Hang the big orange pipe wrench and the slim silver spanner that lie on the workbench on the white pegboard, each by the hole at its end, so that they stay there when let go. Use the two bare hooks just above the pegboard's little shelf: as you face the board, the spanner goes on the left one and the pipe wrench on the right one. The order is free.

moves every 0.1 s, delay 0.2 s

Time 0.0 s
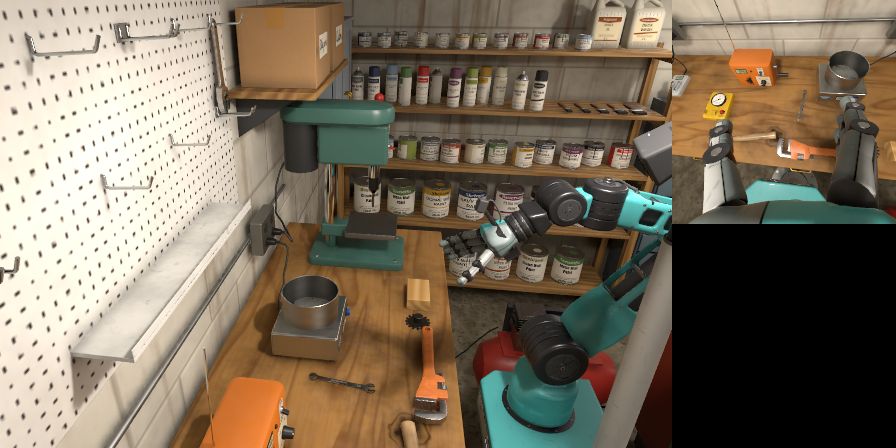C527 R561625456419559498500503600106t500436622i519562623m500562623r481562623

hold
R499501500t500503500i500496500m500496500r500496500
R498503501502499499500t500507500i500495500m500495500r500495500
R497507502504498497500t500505500
R495510504505497495500t500504500i500496500m500496500r500496500
R494513504507496494500t500503500i500496500m500496500r500496500
R494515505508495493500i500496500m500496500r500496500
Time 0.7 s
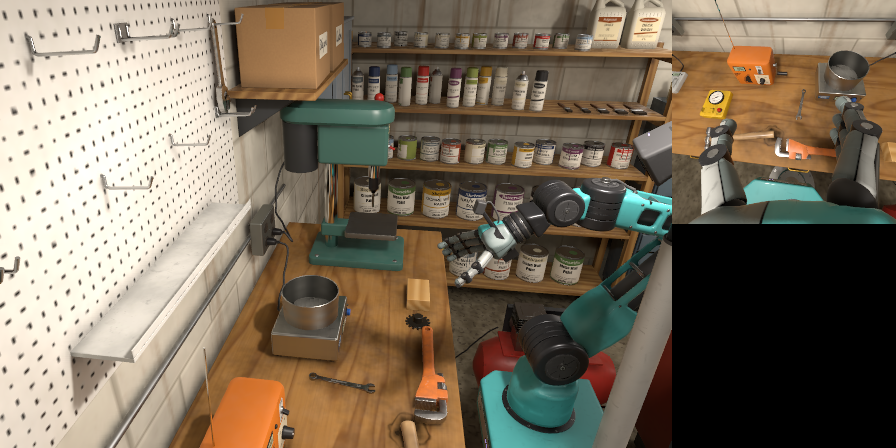C527 R561626457421561499498500600101t500442622i519558624m500558624r481558624

R494516506508495493500t500503499
R492519507509494492500t500501500i500499500m500499500r500499500
R492522508511492490500t500509502i500496501m500496501r500496501
R492524508511491489500t500500499i500500499m500500499r500500499
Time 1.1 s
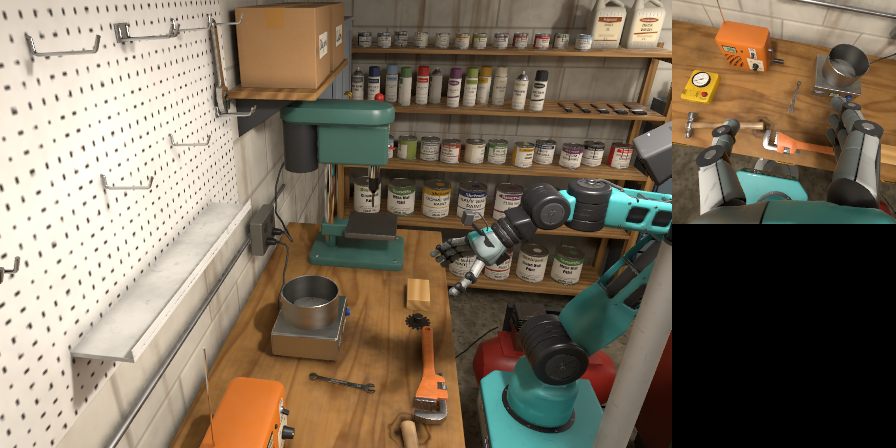C527 R558633459428569501490488599093t500445622i519553624m500553624r481553624

R493524508511490489500t500504501i500498500m500498500r500498500
R494524508510490488500t500497499i500502499m500502499r500502499
R496524508510490488500t500498499
R497525508510490489500
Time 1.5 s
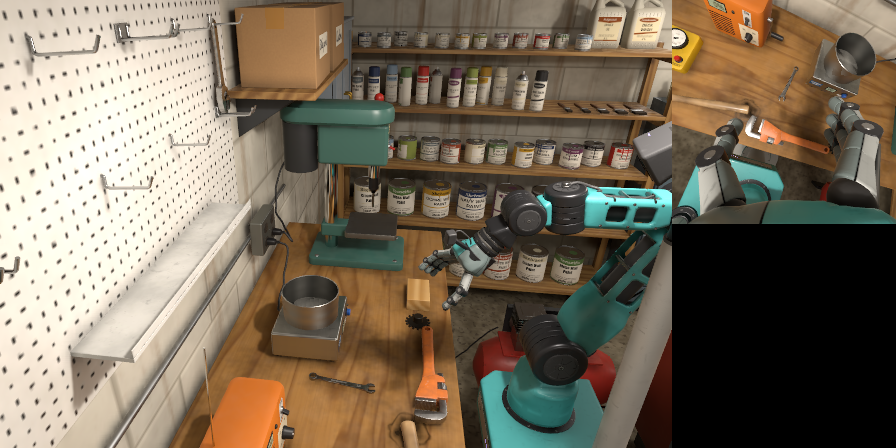C527 R555643462438578504476476594089t500448623i519551623m500551623r481551623

R497524508509489489500
R498523508508489488500
R499523507508489488500
R501523507508488488500
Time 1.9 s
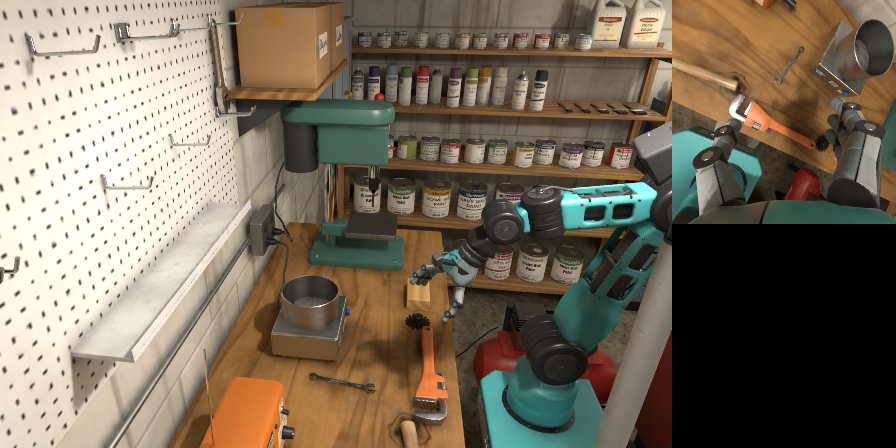C527 R554653466451587507457469585092t500446622i519553623m500553623r481553623

R502523507507488488500
R502522507506488488500
R503522507506488488500
R504522507505487488500
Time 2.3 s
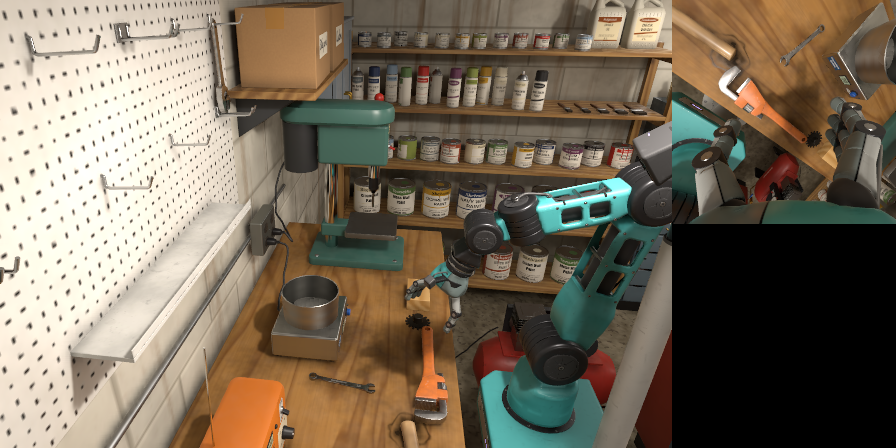C527 R554664469466593510437469572092t500446622i519553623m500553623r481553623

R504521507505487488500
R505522506504487488500
R505523505504487487500
R505525505503488488500
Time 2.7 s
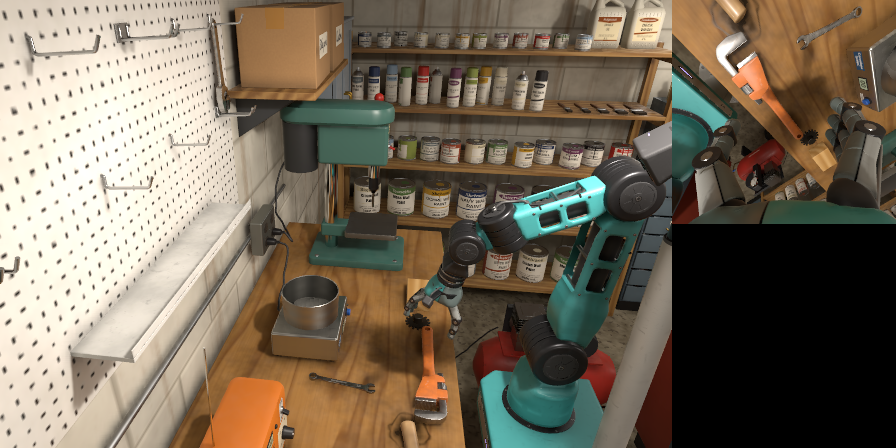C527 R556673472481597512420477556092t500446622i519553623m500553623r481553623

R504529504502488488500
R504533504502488488500
R503536502502488489500
R502537501501488490500
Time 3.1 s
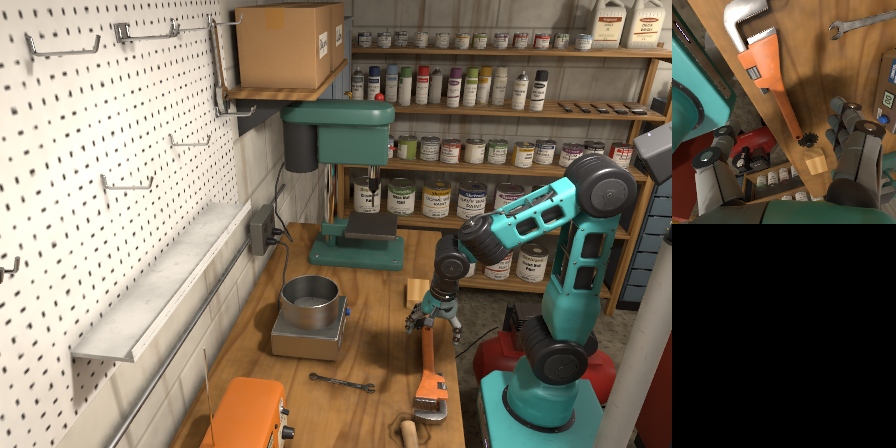C527 R559686474498599515407493537092t500446622i519553623m500553623r481553623

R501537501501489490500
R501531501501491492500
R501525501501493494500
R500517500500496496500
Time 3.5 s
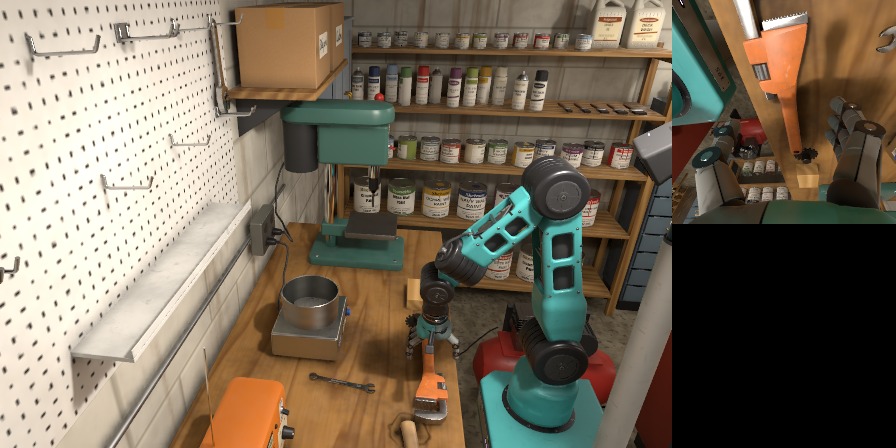C527 R560700475509598517403505522092t500446622i519553623m500553623r481553623

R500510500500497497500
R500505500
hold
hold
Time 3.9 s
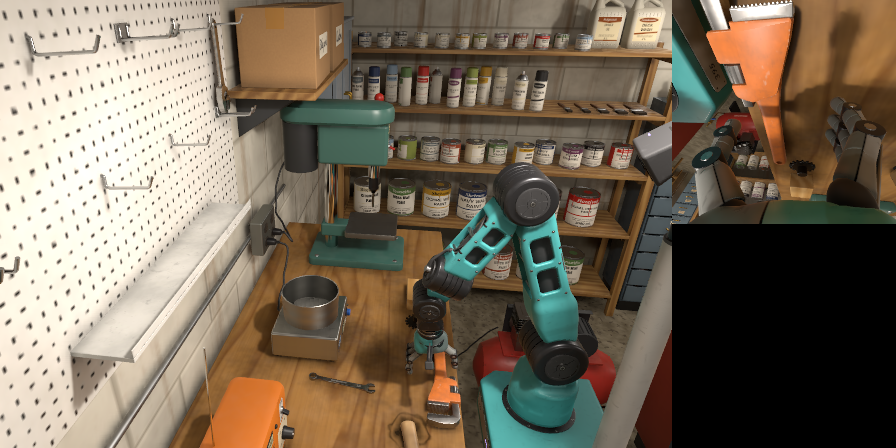C527 R560708475515597519402512514092t500446622i519553623m500553623r481553623

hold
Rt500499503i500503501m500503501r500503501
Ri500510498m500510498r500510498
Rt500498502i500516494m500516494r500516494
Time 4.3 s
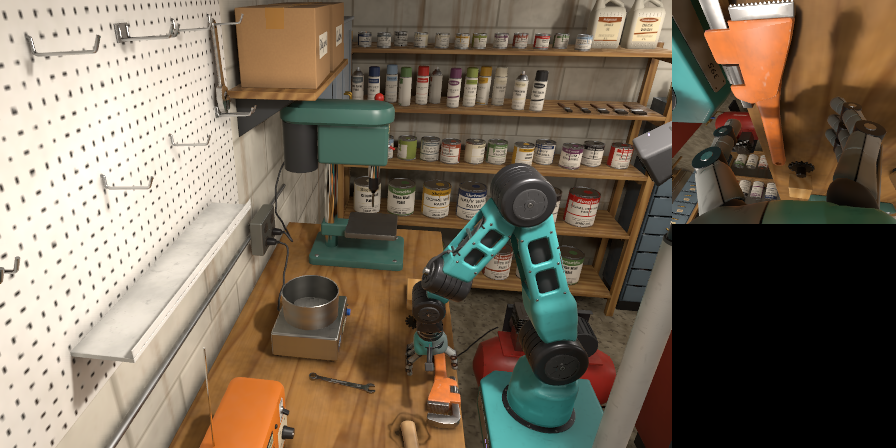C527 R560709475515597519402512514092t500446622i519553623m500553623r481553623

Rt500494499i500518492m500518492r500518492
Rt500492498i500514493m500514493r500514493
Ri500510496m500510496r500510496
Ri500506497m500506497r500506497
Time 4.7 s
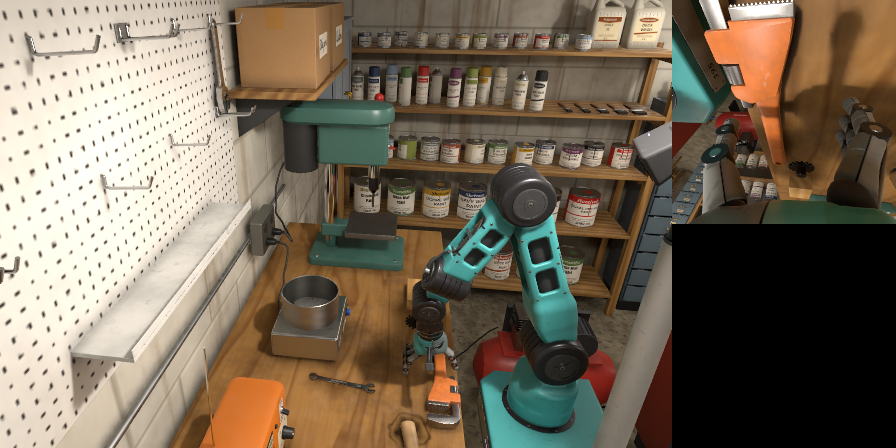C527 R560709475515597519402512514106t500443624i519567619m500567619r481567619

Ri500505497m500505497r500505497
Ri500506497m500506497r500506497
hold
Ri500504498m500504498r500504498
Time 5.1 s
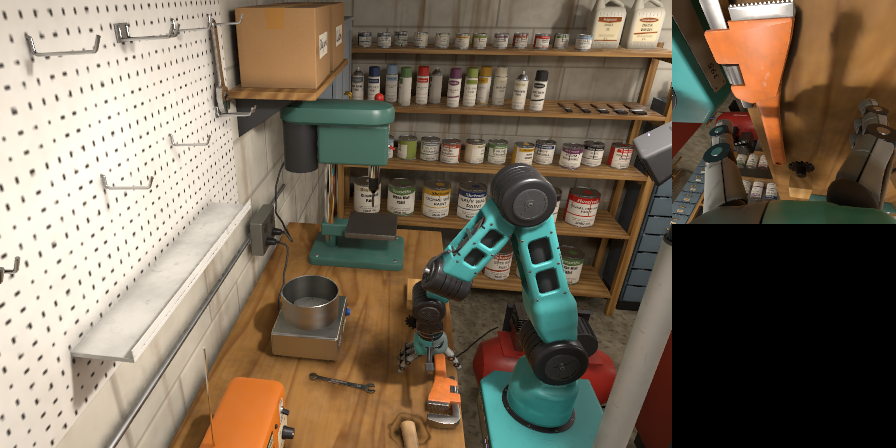C527 R560709475515597519402512514106t500436622i519578614m500578614r481578614

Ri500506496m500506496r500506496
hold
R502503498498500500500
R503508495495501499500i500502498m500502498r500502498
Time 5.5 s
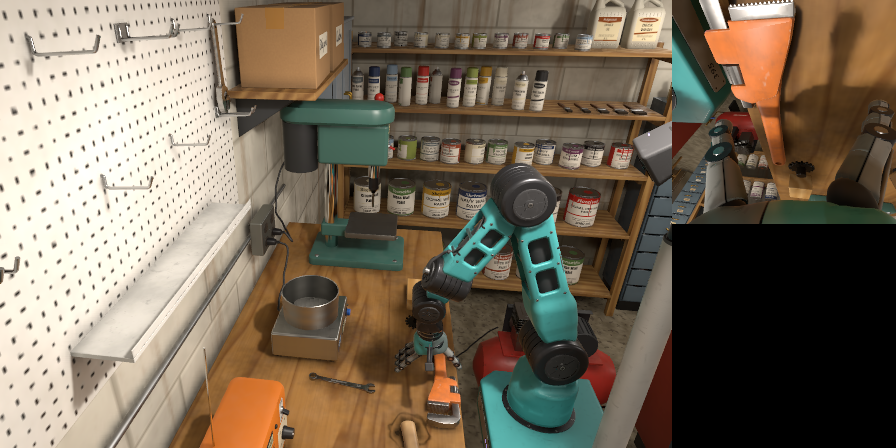C527 R560709475515597519402512514106t500436622i519583611m500583611r481583611

R505513492493501499500
R506517490492500499500
R504518493493500499500
R500516497
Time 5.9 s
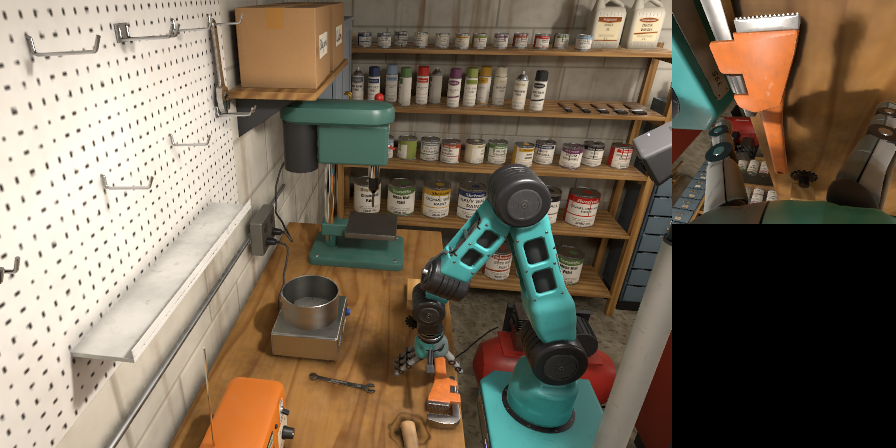C527 R562712473516598513402514514106t500436622i519587608m500587608r481587608

R496511500
R491505501500500502500
R487502502500500505500
R486501502501500506500
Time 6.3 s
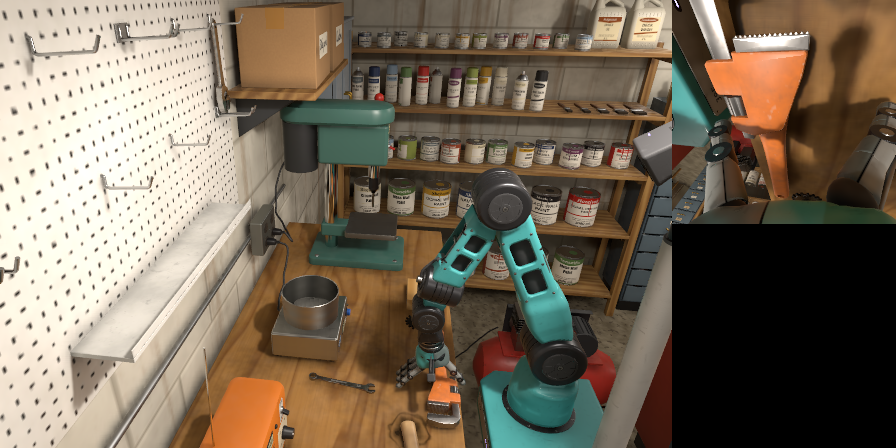C527 R562719471517598507402516513106t500433620i519587607m500587607r481587607

R485500503501500506500
R485500503501500506500
R485500502501500506500
R486499502501500506500
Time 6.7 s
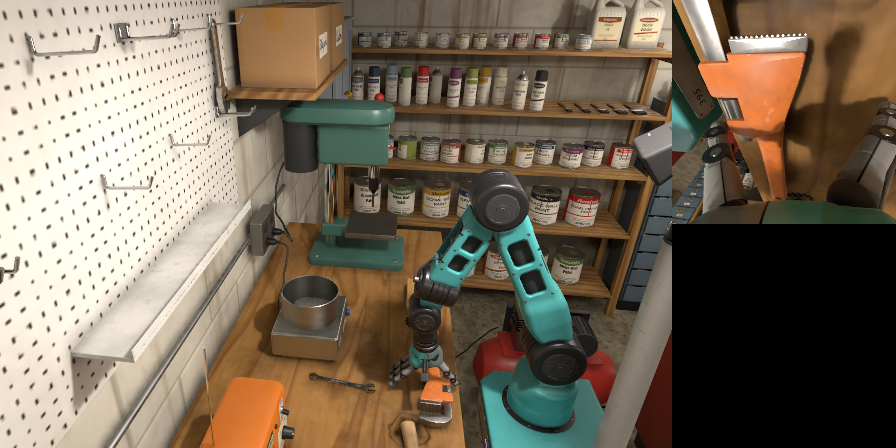C527 R557719472511599507401510514106t500432620i519587607m500587607r481587607

R489498502501500506500
R494498501501500505500
R499497500
R502497500
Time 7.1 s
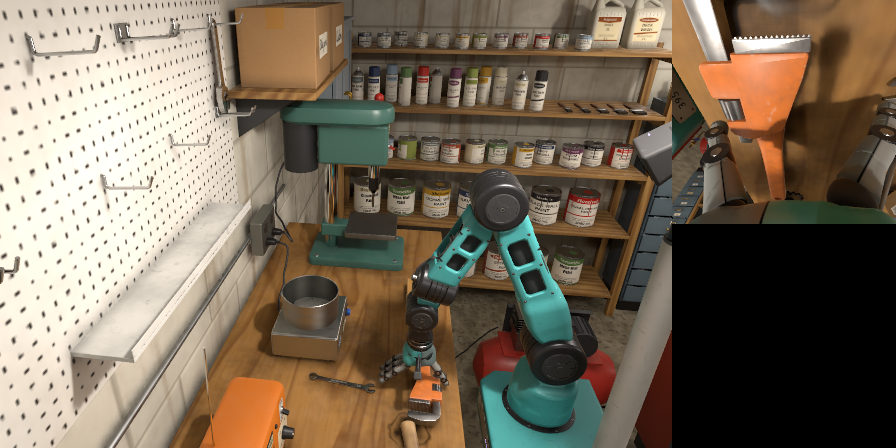C527 R552718472504600508401503514106t500432620i519587607m500587607r481587607

R502498500
hold
Rt500501500
hold
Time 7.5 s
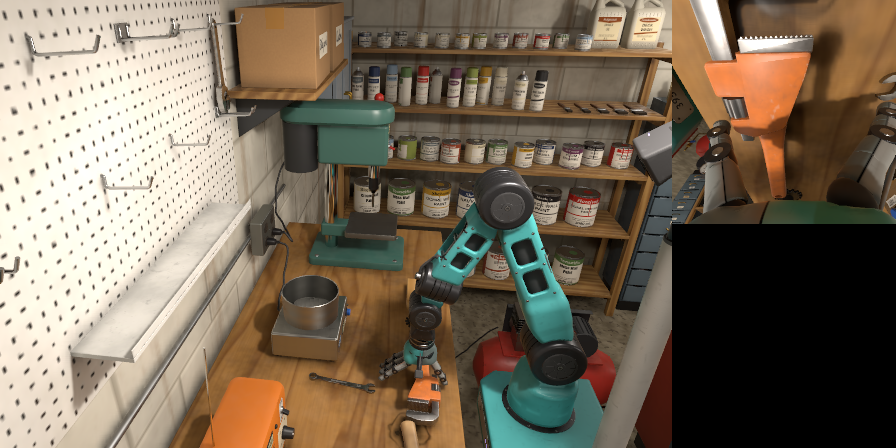C527 R552717472501600509401500514106t500434621i519587607m500587607r481587607

R501499500t500501500i500475515m500475515r500475515
R501498500501500499500i500470516m500470516r500470516
R502496501502500499500i500470513m500470513r500470513
R504492502503500498500i500485505m500485505r500485505
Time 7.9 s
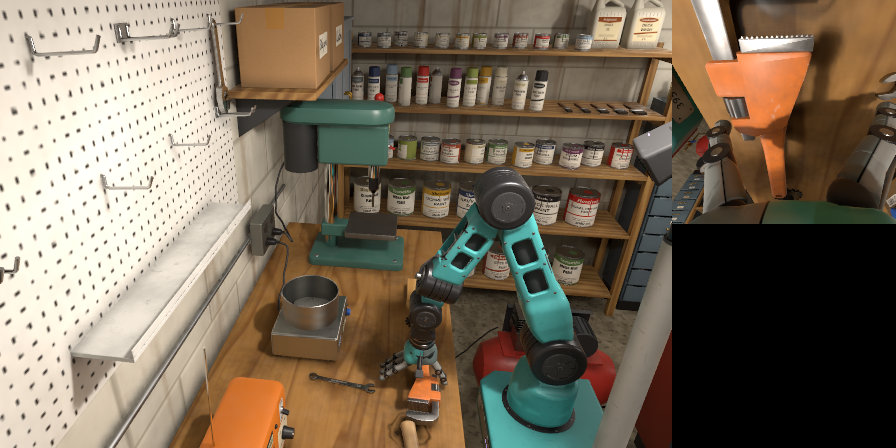C527 R552717472501600509401500514106t500435621i519584610m500584610r481584610

R506488502505500497500i500492501m500492501r500492501
R506487502506500497500t500506502i500497501m500497501r500497501
R506487502505500497500t500517505i500492502m500492502r500492502
R505490502504500497500t500503500i500498500m500498500r500498500
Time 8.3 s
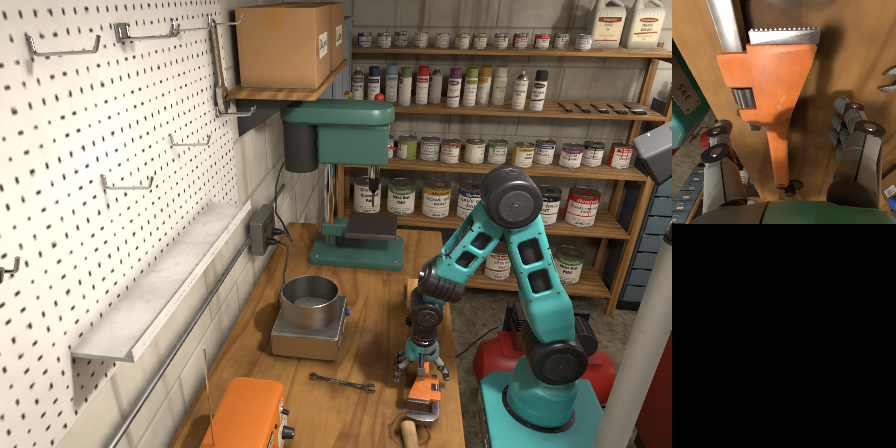C527 R554713473505599515401503514104t500436621i519555623m500555623r481555623

R503494501t500502499
R501498501501500499500t500499497
Rt500501498
Rt500503500i500498500m500498500r500498500
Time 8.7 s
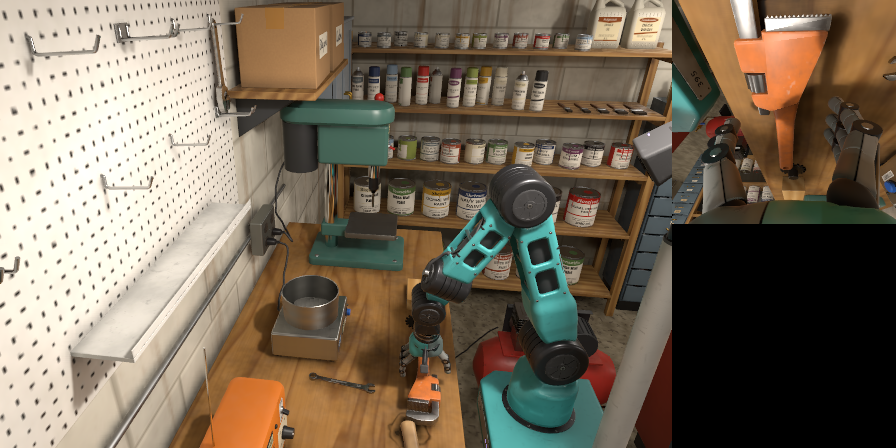C527 R556709474508598519401505514094t500443623i519552623m500552623r481552623

Rt500502500i500501500m500501500r500501500
Rt500502500i500498500m500498500r500498500
Rt500505500i500497500m500497500r500497500
R501502501500501500500t500507501i500496501m500496501r500496501
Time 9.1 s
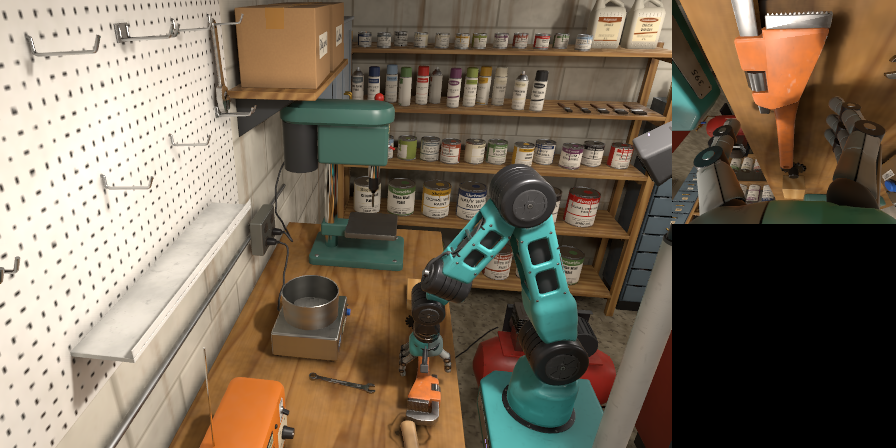C527 R556709474508598520401505514092t500445622i519552623m500552623r481552623

R502503502500501499500t500500499i500499500m500499500r500499500
R502504502500502499500t500501500
R502504502500502499500t500507500i500495500m500495500r500495500
R502505502t500500499i500499500m500499500r500499500
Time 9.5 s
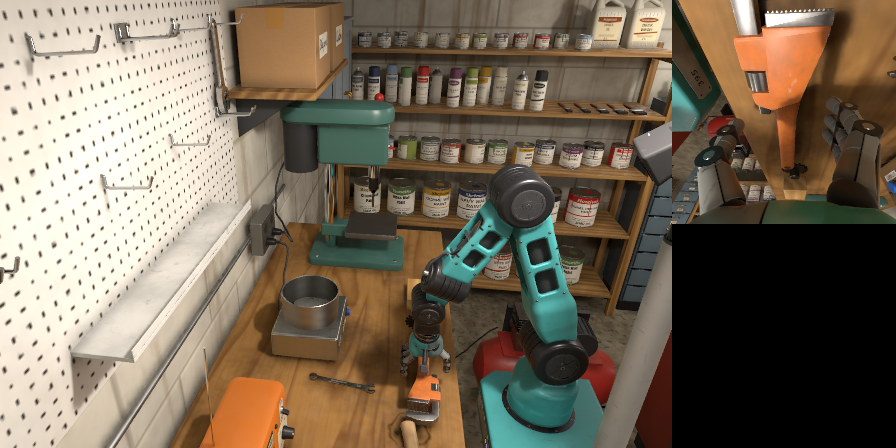C527 R556710474509598519401506515084t500450623i519549624m500549624r481549624

R502505501t500503500i500499500m500499500r500499500
R501506500t500498500i500502500m500502500r500502500
R500506500
R500505500t500499500
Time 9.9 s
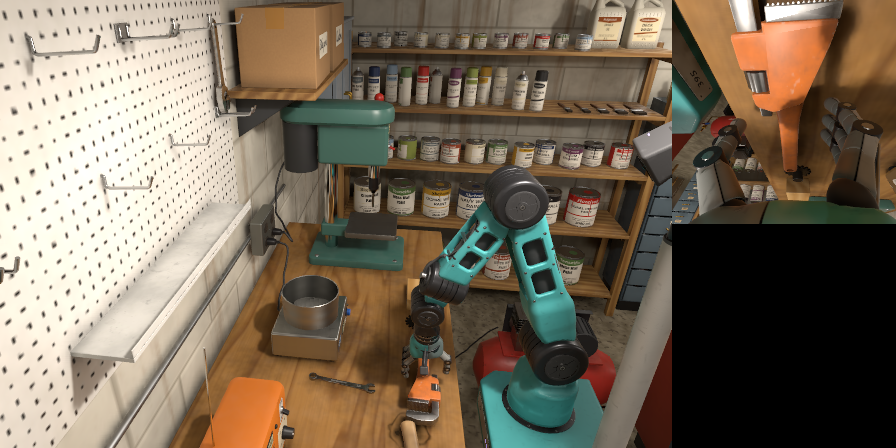C527 R557712475510598519402507516081t500451622i519547623m500547623r481547623

R500505500
R500506500
R500506500
R500505500
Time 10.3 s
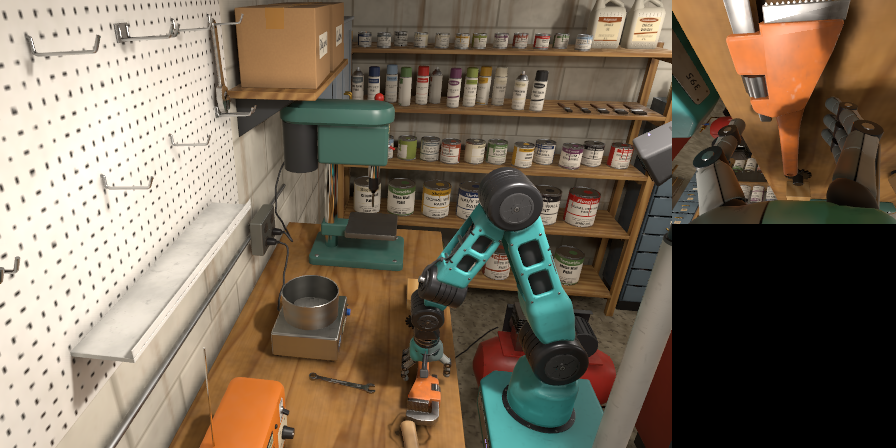C527 R557714475510598519402507516083t500450622i519548623m500548623r481548623

R500505500
R500506500
R500506500
R500505500
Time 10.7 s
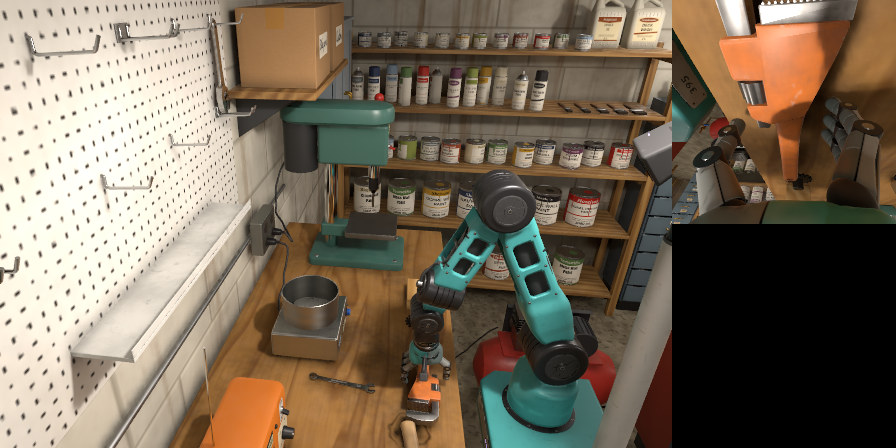C527 R557717475510598519402507516083t500450622i519548623m500548623r481548623

R500505500
R500506500
R500500500
hold
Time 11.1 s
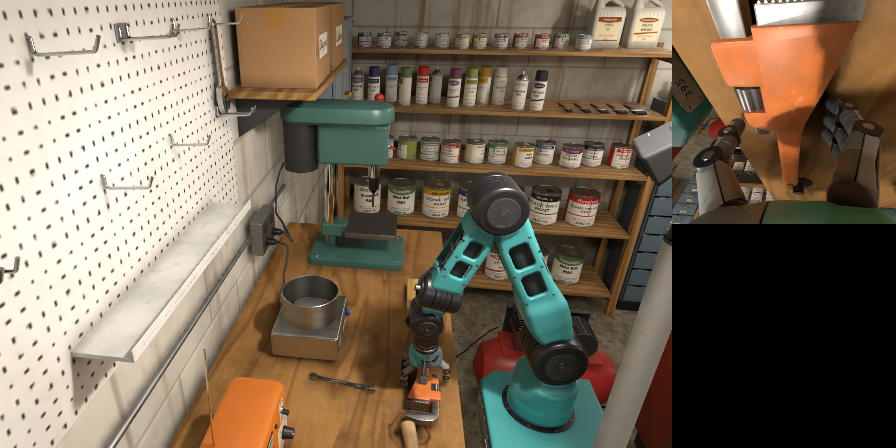C527 R557719475509598519402506516083t500450622i519548623m500548623r481548623

hold
R500500500
hold
hold
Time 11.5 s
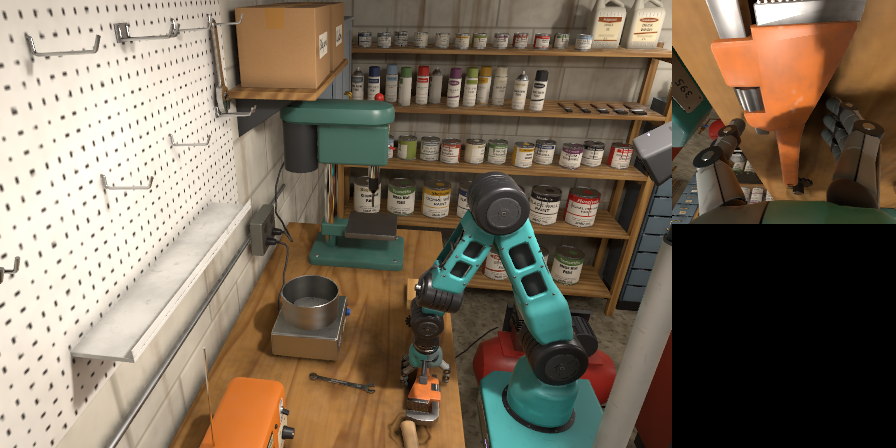C527 R557719475510598519402507516083t500450622i519549623m500548623r481548623

Rt500503500i500498500m500498500r500498500
R499500500500501499500t500505500i500495500m500496500r500496500
R499500499
Ri500495500m500496500r500496500
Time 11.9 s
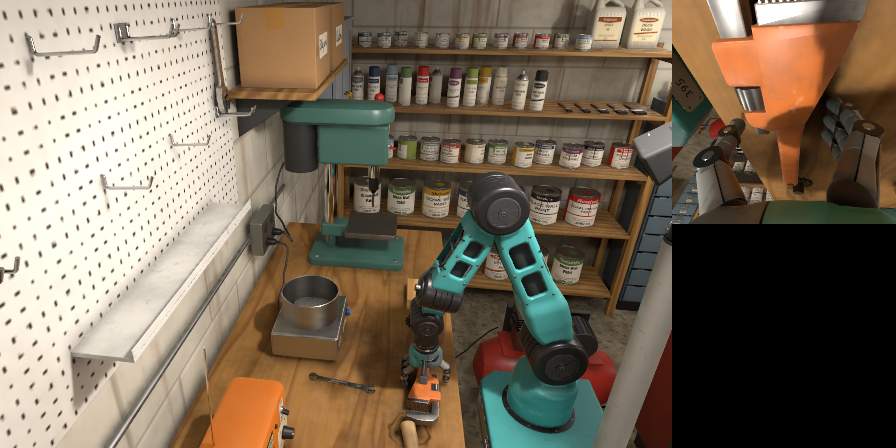C527 R557719475510598519402507516082t500451622i519549623m500548623r481548623

Ri500495500m500496500r500496500
Rt500502500i500495500m500496500r500496500
Ri500495500m500496500r500496500
Rt500503500i500499500m500496500r500496500
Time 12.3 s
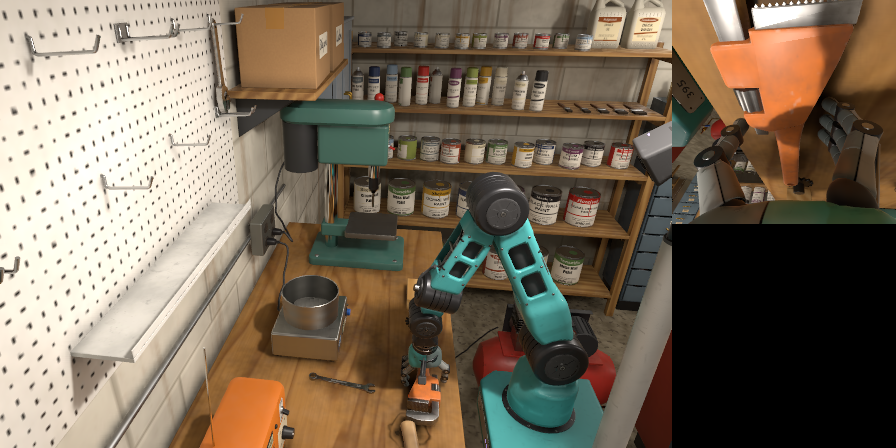C527 R557719475511598519402508517074t500455622i519544623m500544623r481544623

Rt500503500m500496500r500496500
Rt500499500m500496500r500496500
Rm500495500r500495500
Rm500495500r500495500
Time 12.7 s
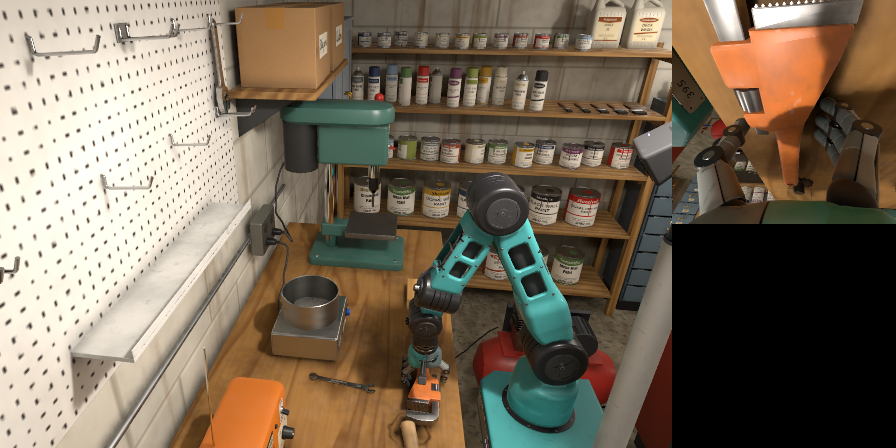C527 R557719475511598519402508517068t500456622i519543623m500539623r481539623

Rm500495500r500495500
Rm500495500r500495500
Rm500495500r500495500
Rm500495500r500495500
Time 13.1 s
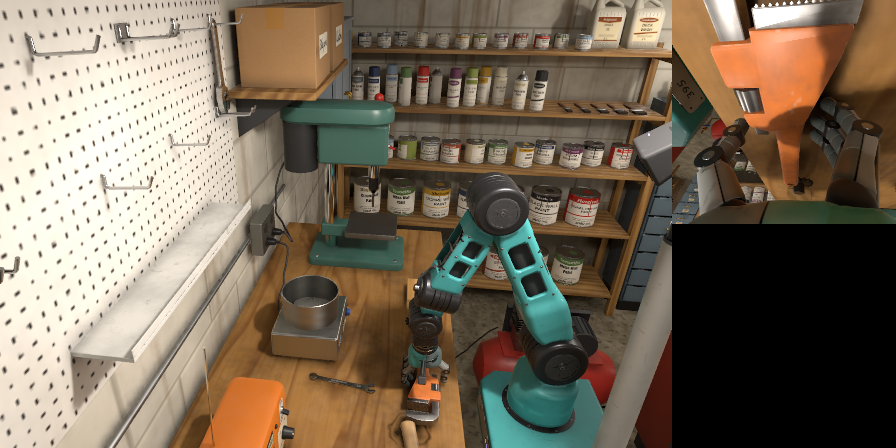C527 R557719475511598519402508517064t500454622i519543623m500534623r481534623

Rm500495500r500495500
Rm500495500r500495500
Rm500495500r500495500
Rm500500499r500495500
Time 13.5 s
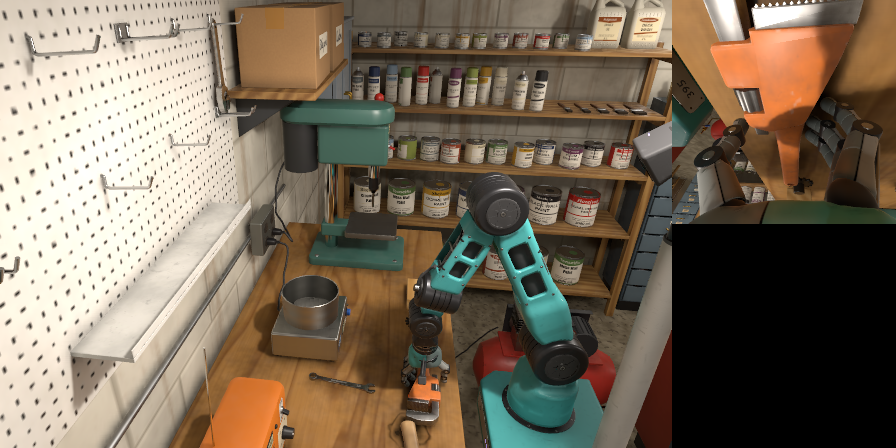C527 R557719475511598519402508517060t500454622i519543623m500529623r481528623

Rr500494500
Rt500502500m500499500r500499500
Rt500517499i500493500m500493499r500494498
Rt500529496i500486500m500486497r500488496
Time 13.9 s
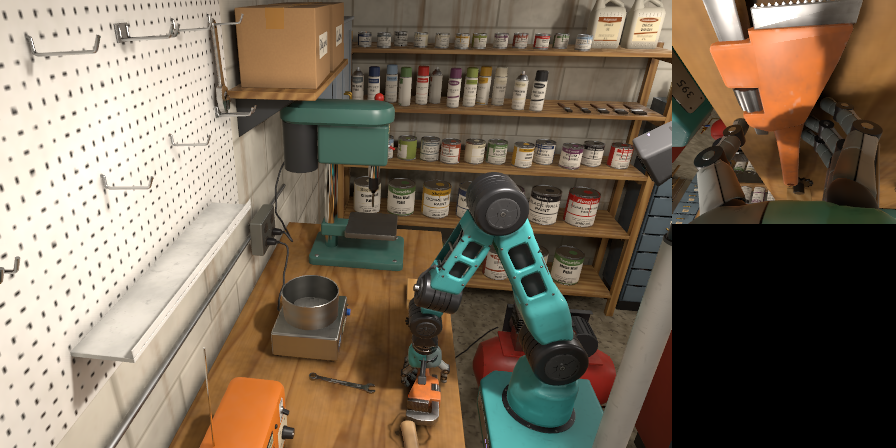C527 R557719475511598519402508517059t500454622i519543623m500528623r481524624

Rt500537492i500481499m500481495r500482494
Ri500480499
Rt500535492i500479499m500481495r500481494
hold
